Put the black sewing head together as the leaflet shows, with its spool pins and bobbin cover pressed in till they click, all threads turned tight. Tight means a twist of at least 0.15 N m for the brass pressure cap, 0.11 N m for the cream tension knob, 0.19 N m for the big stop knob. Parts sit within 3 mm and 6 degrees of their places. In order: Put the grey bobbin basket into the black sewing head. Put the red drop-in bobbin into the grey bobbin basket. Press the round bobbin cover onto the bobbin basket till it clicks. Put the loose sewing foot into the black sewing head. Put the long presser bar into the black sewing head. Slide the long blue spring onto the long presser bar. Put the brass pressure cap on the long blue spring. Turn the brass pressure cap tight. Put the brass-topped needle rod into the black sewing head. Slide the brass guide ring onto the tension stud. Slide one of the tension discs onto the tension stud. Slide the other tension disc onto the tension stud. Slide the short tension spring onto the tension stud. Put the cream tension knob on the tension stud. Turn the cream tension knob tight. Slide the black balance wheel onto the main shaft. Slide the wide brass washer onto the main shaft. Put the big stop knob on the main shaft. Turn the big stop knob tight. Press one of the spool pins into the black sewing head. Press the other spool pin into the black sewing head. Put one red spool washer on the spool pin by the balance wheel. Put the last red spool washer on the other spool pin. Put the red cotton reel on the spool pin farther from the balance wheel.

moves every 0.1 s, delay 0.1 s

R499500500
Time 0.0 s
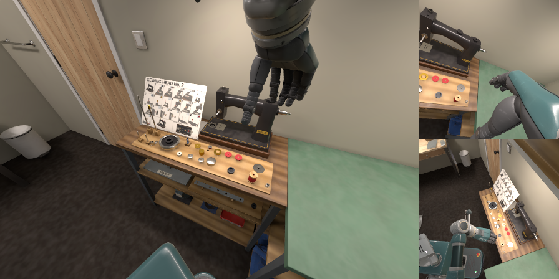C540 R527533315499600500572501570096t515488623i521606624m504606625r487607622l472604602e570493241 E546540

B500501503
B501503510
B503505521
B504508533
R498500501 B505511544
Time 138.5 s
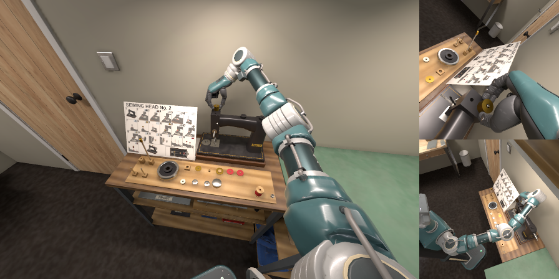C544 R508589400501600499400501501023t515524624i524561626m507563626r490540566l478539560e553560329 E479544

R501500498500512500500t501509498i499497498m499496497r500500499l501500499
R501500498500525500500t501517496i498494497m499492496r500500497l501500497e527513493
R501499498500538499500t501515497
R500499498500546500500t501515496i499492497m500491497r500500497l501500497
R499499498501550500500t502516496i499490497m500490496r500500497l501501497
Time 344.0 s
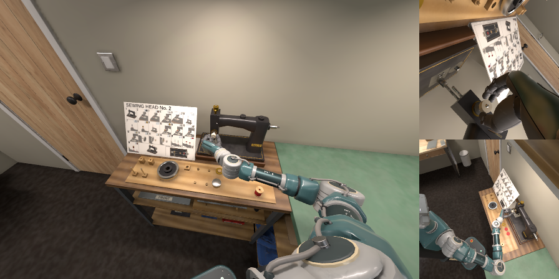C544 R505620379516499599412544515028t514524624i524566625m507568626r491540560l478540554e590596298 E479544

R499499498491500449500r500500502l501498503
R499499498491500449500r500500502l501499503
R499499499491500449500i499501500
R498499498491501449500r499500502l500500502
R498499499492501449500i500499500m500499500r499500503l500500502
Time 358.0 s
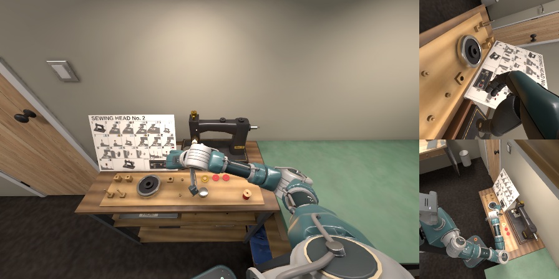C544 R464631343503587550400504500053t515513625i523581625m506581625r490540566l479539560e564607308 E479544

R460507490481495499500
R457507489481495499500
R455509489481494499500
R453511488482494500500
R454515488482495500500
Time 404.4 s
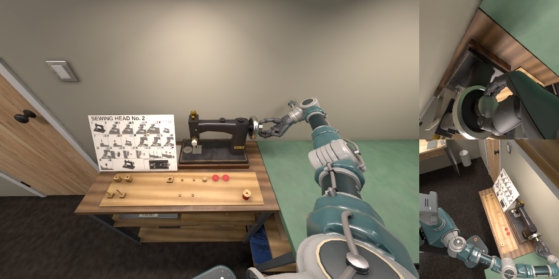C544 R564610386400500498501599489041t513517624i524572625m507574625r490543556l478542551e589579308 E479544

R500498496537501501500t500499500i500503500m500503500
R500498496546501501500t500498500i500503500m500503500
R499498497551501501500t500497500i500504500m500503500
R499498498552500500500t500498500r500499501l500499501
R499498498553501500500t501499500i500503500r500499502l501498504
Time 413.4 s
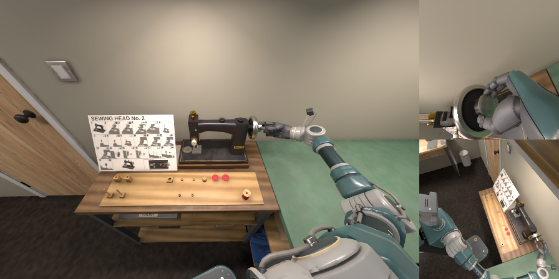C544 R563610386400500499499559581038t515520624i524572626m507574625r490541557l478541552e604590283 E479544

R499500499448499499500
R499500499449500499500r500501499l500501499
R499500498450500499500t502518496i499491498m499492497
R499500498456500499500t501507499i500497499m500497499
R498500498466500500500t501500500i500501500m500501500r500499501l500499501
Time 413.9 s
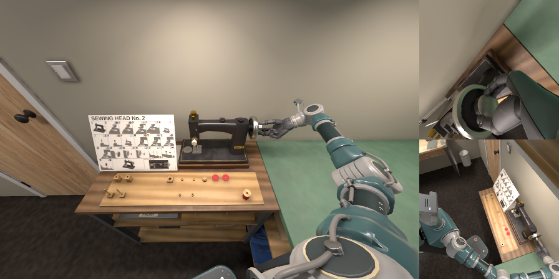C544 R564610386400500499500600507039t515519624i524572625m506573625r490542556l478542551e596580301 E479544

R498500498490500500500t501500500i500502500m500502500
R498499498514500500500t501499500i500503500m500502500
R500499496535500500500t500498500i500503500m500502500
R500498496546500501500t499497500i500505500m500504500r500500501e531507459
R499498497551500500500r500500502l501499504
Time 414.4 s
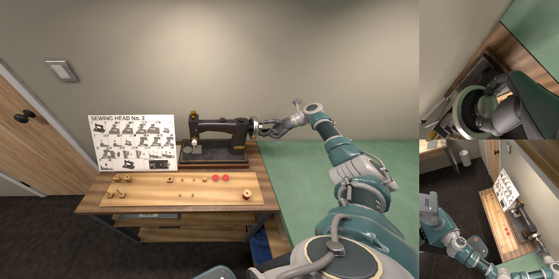C544 R563610385400500499500595532046t516515625i524576625m506577625r490541557l478541552e601582294 E479544

R498497499553500500500r500499506l500500503
R498498499553500500500t499500500l500500503
R500498498552501501500r500499503
R501499497552501501500r500500502l500500502
R501499497552501501500r500500502
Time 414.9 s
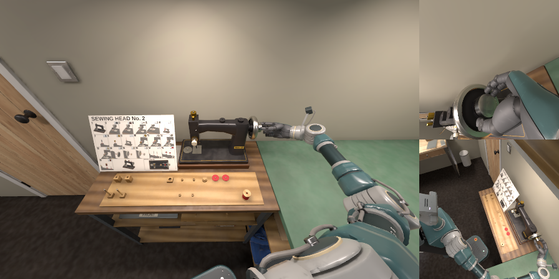C544 R563610385400501498499532595050t515514625i524579625m506579625r490540563l478541556e601597281 E479544

R500499498552501501500r500500503l501499503
R499499498550500500500t500503500i499498500m500498500l501498503e459529523
R498500498544500500500t500505500i499495500m500495500
R499499498536500500500t500505500i500495500
R499499497522500500500t500505500i500495500m500495500
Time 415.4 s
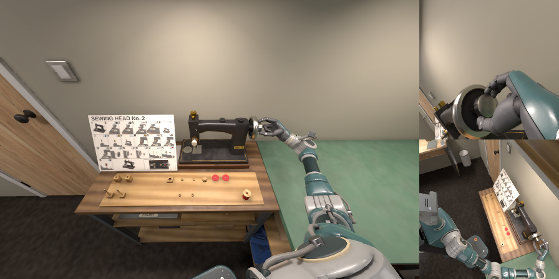C544 R564610385400501499499454589042t515518625i524575625m506575625r490540566l479539560e583611290 E479544

R499498497509500500500t500501500i501500500m500499500
Rt500508498i500497499m500497499r500501499l500500499
R499498498499500500500t500516497i499493499m500493498r500500497l501500497
R499498498489500500500t501521495i498490498m500490497
R499498498477500500500r500500497l501501497
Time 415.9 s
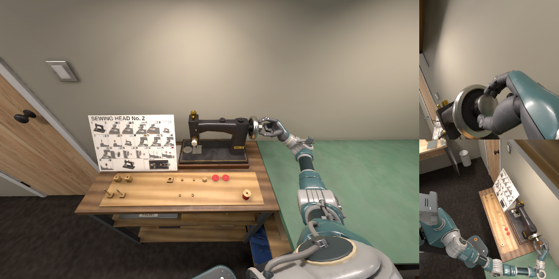C544 R564610385400501499499452588039t515520624i524573625m506574625r490540564l479539557e583611290 E479544

R499499499463500500500t502521495i499490498m500489497r500500497l501500497e530492474
R499499499454500499500r500500497l500500498
R499499499450500499500r500500497l500500498
R499500499449500500500r500500497l500500498
R498500499448500500500
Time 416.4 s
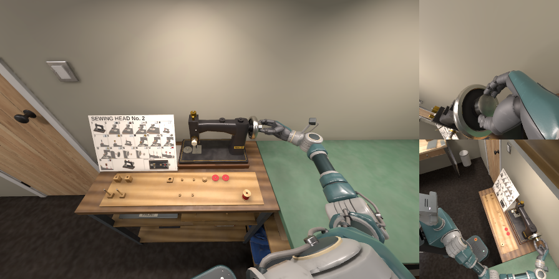C544 R563610385400500499499526596038t514521624i524573625m507574625r491540559l479539554e600600280 E479544

R498500499448500499500r499501498l500501498e520449517
R498500499448500499500
R499501499448500499500
R499501499449500500500t502521495r500501499l500501499
R498501499449500500500t501517497i499492499m499492498
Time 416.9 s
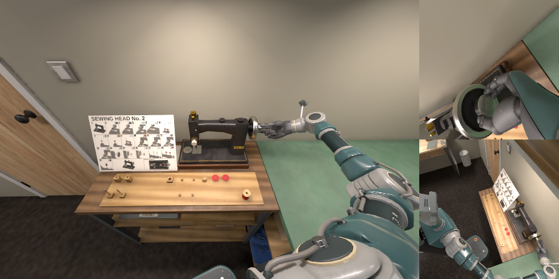C544 R564610386400500500500592538038t515520624i524572625m507573625r490541557l478541552e602582293 E479544

R498501499455499499500t501507499i499497499m500497499
R498500498466499499500t500501500i500501500m500501500r500499501l500499501
R498499498490500500500t501500500i500502500m500502500
R498499497515500501500t501500500i500503500m500503500
R499499496535499501500t501499500i500504500m500503500
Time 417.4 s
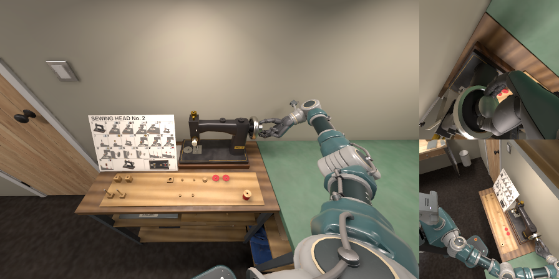C544 R564610386400500500500600502043t516517625i524574625m506575625r490540558l478540552e595580302 E479544

R499498496546499500500t500498499i500504500m500503500
R498498498551500500500t499498499e527506460
R498497498553501501500t499499500
R499497499553501501500r500500502l501500502
R500498498552501501500i500501500l501498503
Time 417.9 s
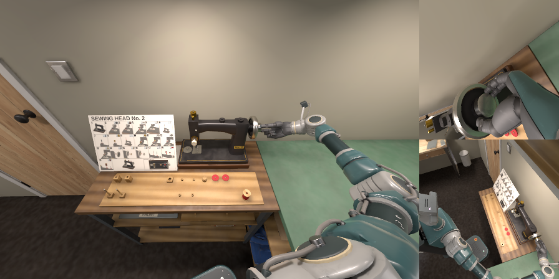C544 R563610385400500498499564577048t515515624i524578625m506578625r490540558l478540553e606586284 E479544

R501499498552501501500r500501505l501499505
R501499498552501501500r500500504
R500499498552501501500r500499503
R499499498551500500500t500502500i500498500m500498500r500500503l500500503
R498500498544500500500t500505500i500495500m500496500l500500502
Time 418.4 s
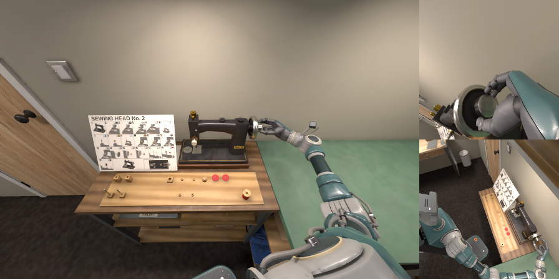C544 R564610385400501499499479598048t515515624i524578625m506578625r490540564l479539558e590609284 E479544

R498499498535500500500t500505500m500496500
R499499497521500500500t500505500i500496500m500496500
R499498497509500500500t500499500i500499500m500501500
R499499497t500507499i499498500m500498500l500500499
Rt500515497i499494499m500493498r500500497l500500498
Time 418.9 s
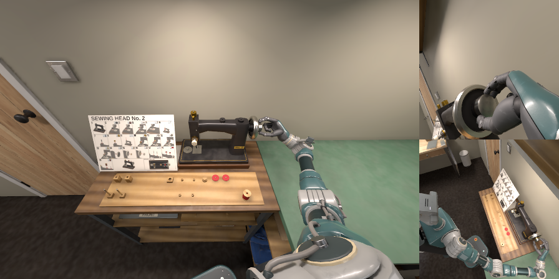C544 R563610385400501499499447585041t516519625i524574625m506576625r490540566l479539559e582610292 E479544

R499499498499500500500t501521495i499490498m500489497l501500497
R499499499489500500500r500500497
R500499499477500500500t500520495i499489498m500488497r500500497l501501497e519497482
R500499499463500500500r500500497
R500499499454500499500t501520495r500500497l500500498
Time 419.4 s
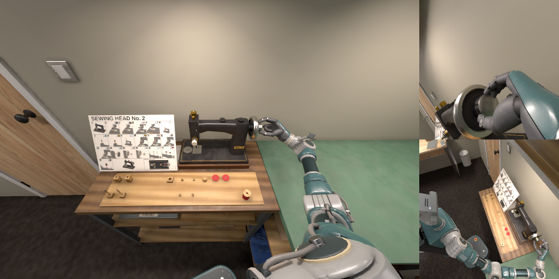C544 R564610385400500499499474597038t515521624i524573625m507574625r490540561l479540555e589610285 E479544

R499500499450500499500r500500497l500500498
R499500499449500499500e539454494
R498500499448500500500r500501498l500501498
R498501499448500499500
R498501499448500499500
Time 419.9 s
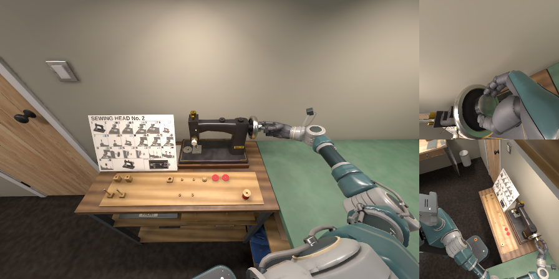C544 R563609386400500499499559581038t515521624i524573625m507574625r491541557l479540552e605588283 E479544

R499501499448500499500m499489497r499501499l500501499
R499501498448500499500
R499501498449499499500t501517497i499493499m499492498
R498500498456499500500t500507499i500498499m500497499
R498500498466499500500t500501500i500501500m500501500r501499501l500499501
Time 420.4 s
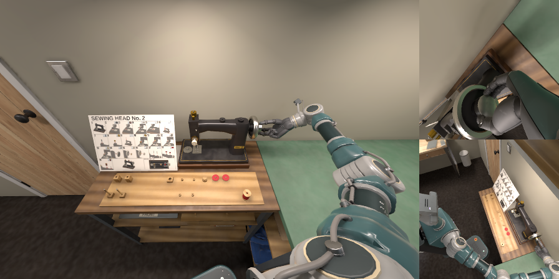C544 R564610386400500500500600506039t515519624i524571625m506573625r490542557l478541551e596580301 E479544

R498499497490500500500t501500500i500502500m501502500
R498498497514500500500t501500500i500503500m500503500
R499498496535500500500t501499500i500503500m500503500
R499498497546499500500t499498499i500504500m500503500e530505460
R499498498551500500500t499498499
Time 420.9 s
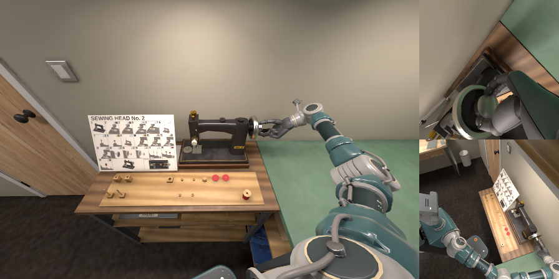C544 R563610385400500499500595532046t516516624i524576625m507577625r491541558l478540552e602581294 E479544

R499497499553500501500
R499497499553500501500t499499500i500501500m500501500r500499502l500500502
R500498498552501501500i500501500r499501505l501498503
R501499498552501501500r499501505l501499505
R500499497552501501500r500499503
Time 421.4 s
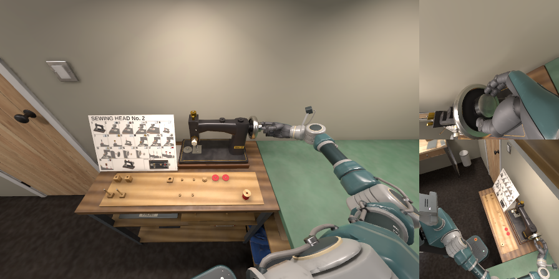C544 R563610385400501498498532595049t515514624i524578625m507579625r490541562l479539556e603596281 E479544

R500499498552501501500r500499503l500500503
R499499498551501501500t500503500i499498500m499498500r500500503l500500503
R498499498544500500500t500505500i499495500m499495500e463515529
R498499498535500500500t500505500m500495500
R499499497522500500500t500504500i500496500m500495500
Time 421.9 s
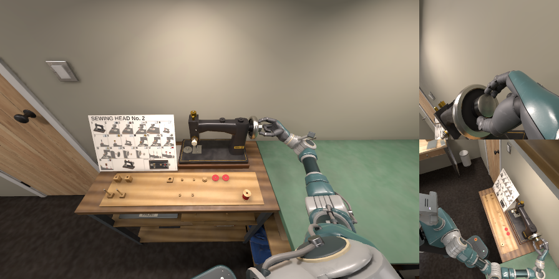C544 R563610385400501499499454589042t515518624i523574625m506575625r490541566l478539560e584610289 E479544

R499500497t500499500i500497500m501500500
Rt500505500i500498500m500497499l500500499
R499498497499500500500t500513498i499494499m500493498r500500497l501500497
R499499498489500500500t501521496i499490498m499490497
R499499498477500499500t501519496m500490497r500500497l501501497
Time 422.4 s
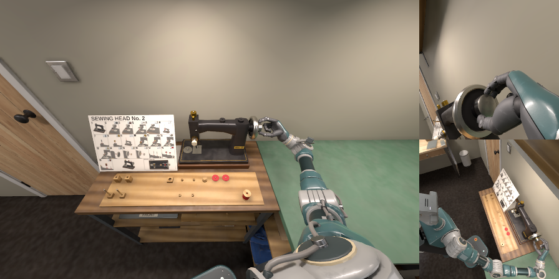C544 R563610385400500499499452588039t515520624i524573625m506574625r490541563l479539557e584610290 E479544

R499499498463500499500t502520495i499489498m500488497r500500497l501500497
R499499499454500500500l500500498e540477476
R499499499449500500500t502519496r500500497l500500498
R498499499448500500500l500500498
R498500499448500499500r500501497l500501498
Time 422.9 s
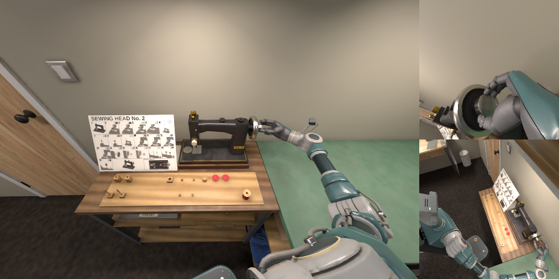C544 R563610385400500499499527596038t515520624i524573625m507574625r490540559l479540554e601598280 E479544

R498500499448500499500
R498500499448499499500
R498500499449499499500t502520495m499489497r499501498l500501498
R499500498449500499500
R498500498449500499500t501517497i499493499m499492498r500501499
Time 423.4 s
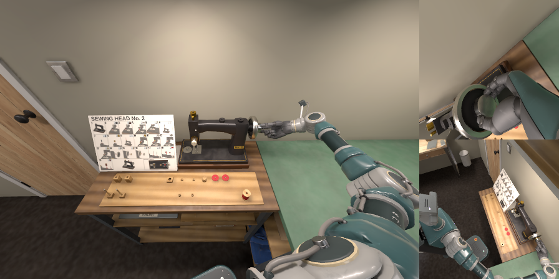C544 R563610386400500499499592539038t515519624i524572625m506573625r490542556l478541551e602581292 E479544

R498500498455500499500t500507499i500498499m500497499r500500501l500500501
R498500498466499499500t500501500i500501500m501501500
R498499498490499500500t501500500i500502500m501502500r500499501
R498499498515499500500t501499500i500503500m500502500
R500498496535500501500t501499500i500503500m500503500l501499500
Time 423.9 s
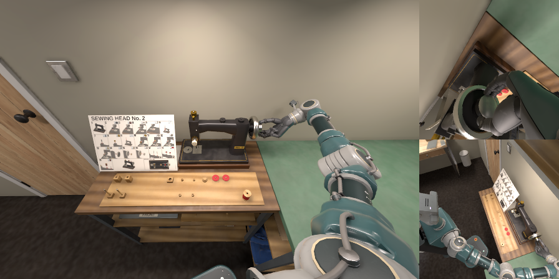C544 R563610386400500499500600503043t516517625i524574625m507575625r490541557l478541552e595580302 E479544

R500498496546500501500t500497500i500504500m500504500e532506459
R499498497551500500500e527505460
R499497499552501500500r500500502l500500502
R499497499552501501500t499500500i500501500l500500503
R500499498552501501500r500499505l500499503
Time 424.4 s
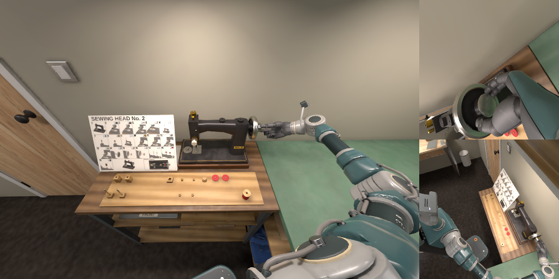C544 R563610386400500498499564577049t516514625i524578625m507579625r490541559l478540554e606585284 E479544

R501499498552501500500i500501501l501498503
R501499498552501500500r500500504l501498503
R500499498552501501500r500501503
R499499498551500501500t500503500i500497500m499498500r500500503l500501503
R499499498545500500500t500505500i500494500m499495500
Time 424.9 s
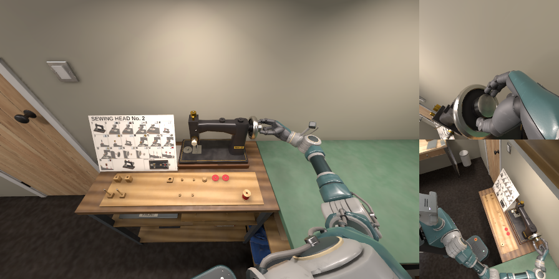C544 R563610385400501499499479598048t515515625i524578626m507578625r490541565l479538558e590609284 E479544

R499499498536500500500t500505500i500494500m500495500
R499499497521500500500t500505500i500494500m500495500
R499499497509500500500t500501500i500498500m501500500
Rt500508499i499495499m500497499r500500499l500500499
Rt500516497i499491498m500493498r500500497l501500497
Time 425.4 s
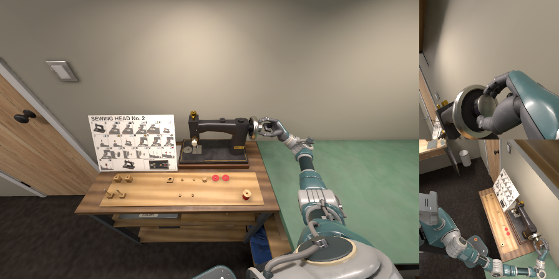C544 R563610385400501499499447585040t516519625i524574626m507575625r490540566l479539560e582610292 E479544

R498499498498500500500t501521495i498488497m499489497
R499499498489500500500r500500497l501500497
R499499498477500500500t501521495i499487497m500489497r500500497
R499499499463500499500i499487497r500500497l500500498
R499499499454500499500r500500497l500500498
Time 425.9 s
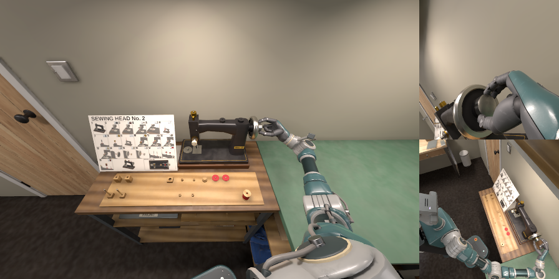C544 R563610385400501499499474597038t515520624i525572626m507574625r490540561l479539555e588610285 E479544

R499499499450500500500
R498500499449500500500t503521495r500501497l500501498
R498500499448500500500e532448506
R498500499448500499500
R498500499448500499500r499501499l500501498
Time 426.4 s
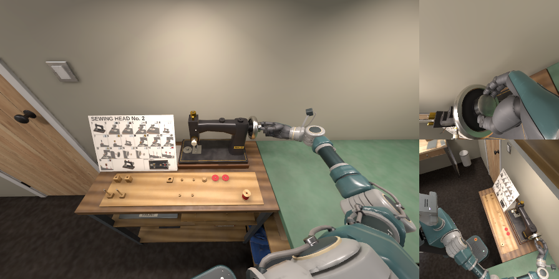C544 R563610386400500499499559581038t515520624i525572625m507574625r491541558l479540553e605589283 E479544

R498500498448500499500
R499500498448500499500
R498500499450499499500t501518496i498490498m499492498r500501499
R498500499456499500500t500507499i499496499m500497499
R498500498466500500500t500501500i500501500m500501500r500499500
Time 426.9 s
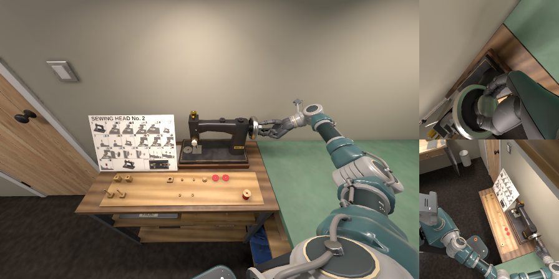C544 R563610386400500499500600506039t515519624i524571625m506573625r490542556l478541551e596580302 E479544

R498499497490500500500t501500500i500502500m500502500r500499501l500500501
R498499497515500500500t501499500i500503500m500502500
R499498497535500500500t501499500i500503500m500503500
R499498497546500500500t500497500i500506500m500504500r500500501
R499498498551500501500t499498500r500500502l500500502e525509461
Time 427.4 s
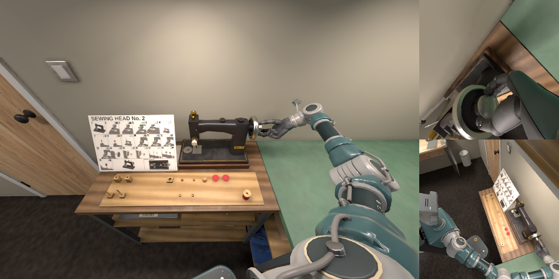C544 R563610385400500499500595532046t516516625i524576625m506577625r490541557l478541552e601582294 E479544

R499498498552500501500t499499500r500499506l501497503
R499497499553501501500l501498505
R500498498553501500500r500500503l500500503
R501499498552501500500r500500502l500501503
R501499498552501501500r500500502l500500502
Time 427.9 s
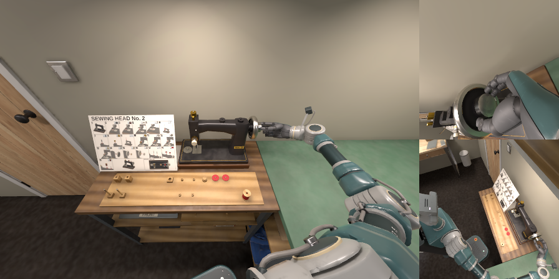C544 R563610385400501498499532595050t515514625i524579625m506579625r490540563l478540557e602597281 E479544

R500499498551500501500i499500500r500500502
R499499498551500501500t500503500i499498500m500498500r500500502l501500502e457530522
R498499498545500500500t500505500i500495500m500495500
R498500498536501500500t500505500i500495500
R499499497521500500500t500505500i500495500m500495500
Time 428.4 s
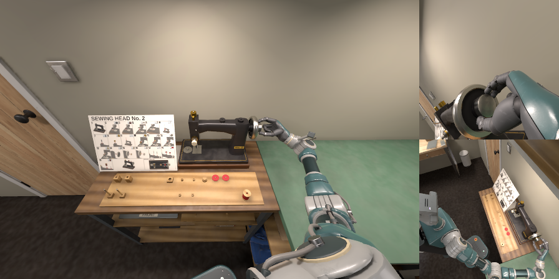C544 R563610385400501499499454589042t515518625i524575625m506575625r490540566l479539560e584611290 E479544

Rt500500499i500495500m500501500
R499498497502500500500t500506499i500497500m500497500r500500499l500500499
R499498498499500500500t500514497i499494499m500493498r500500497l500500497
R499499498489500500500t501522495i499490498m500489497
R499499498477500500500r500500497l501500497
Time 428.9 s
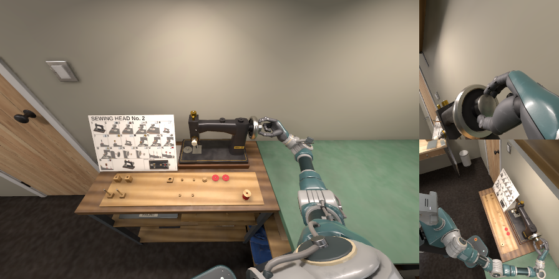C544 R563610385400501499499452588039t515520624i524573625m507574625r490540564l479540557e583611290 E479544

R500499498464500499500t502521495i499490498m499489497r500500497
R500499499454500499500r500500497l501500498e539478476
R499499499449500500500r500500497l500500498
R499500499448500500500r500500497l500500498
R498500499448500500500e532447507
